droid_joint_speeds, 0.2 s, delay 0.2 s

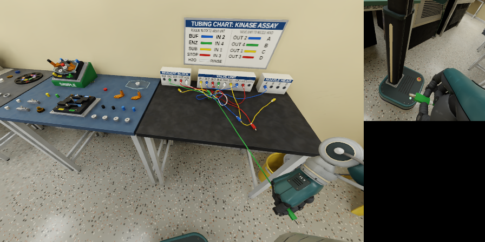R joints 100 122 -110 130 -66 94 106, 146 -341 54, -30 -6 -95, 0 100 -7, 0, tips 17 36 106, 19 57 106, 6 45 63, -10 43 56, -22 42 51. Torso joints 660. Base. Head -12 46. Camera 130 -21 532, 68 -14 -72, -20 -98 0

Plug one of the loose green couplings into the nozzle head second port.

[-0.03, 0.07, 0.02, 0.04, -0.01, 0.01, -0.02, 1.00, 0.000, 0.000, 0.000, 0.000, 0.000, 0.000, 0.000, 0.000, 0.000, 0.000, 0.000, 0.000, 0.000, 0.000, 0.000, 0.000, 0.000, 0.000, 0.00, 0.00, 0.00]
